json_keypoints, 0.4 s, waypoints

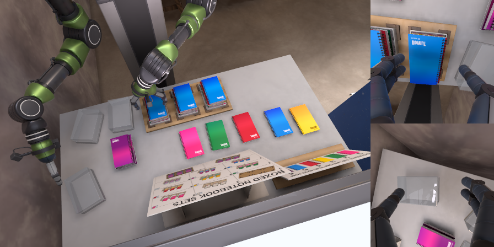R 467 -421 161, 31 -29 -91, -91 -37 -19, 102, tips 0 -60 146, 12 59 147, -12 59 146. L 286 -39 115, 1 0 -100, 0 -100 0, 96, tips 0 57 145, 12 -56 147, -12 -56 147. Base. Camera 755 26 881, -40 6 -91, 27 96 -6
{"right": {"points": [430.7, -385.9, 269.4, 522.7, -397.9, 171.9, 412.1, -443.4, 149.2], "thumb": [0.0, -59.8, 145.5], "index": [11.5, 58.8, 146.7], "middle": [-11.5, 59.5, 146.4]}, "left": {"points": [285.2, -38.8, 234.8, 286.0, -96.7, 114.7, 286.5, 19.6, 115.0], "thumb": [0.0, 57.4, 145.1], "index": [11.5, -55.9, 146.8], "middle": [-11.5, -56.1, 146.5]}, "base": [0.0, 0.0, 0.000]}

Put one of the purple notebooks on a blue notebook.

{"right": {"points": [431.3, -386.3, 269.0, 523.4, -398.2, 171.5, 412.4, -443.9, 148.7], "thumb": [0.0, -60.0, 145.5], "index": [11.5, 59.1, 146.7], "middle": [-11.5, 59.9, 146.5]}, "left": {"points": [398.8, -154.6, 226.6, 398.5, -214.5, 107.2, 397.9, -97.1, 106.0], "thumb": [0.0, 58.1, 145.1], "index": [11.5, -56.7, 146.7], "middle": [-11.5, -56.9, 146.5]}, "base": [0.1, -0.1, 0.000]}
